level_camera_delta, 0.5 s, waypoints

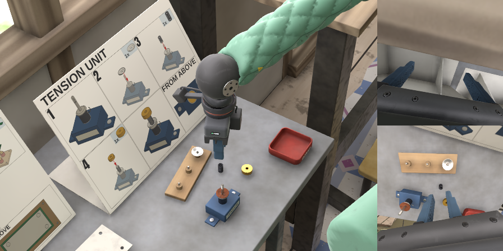R 14 1014 888, 0 100 0, 17 0 99, 26. L -505 900 804, 0 100 0, 58 0 81, 110. Camera 1096, -4 73 69, 100 5 0

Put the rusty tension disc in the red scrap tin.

R500471419500505500520 L500500499500500500500
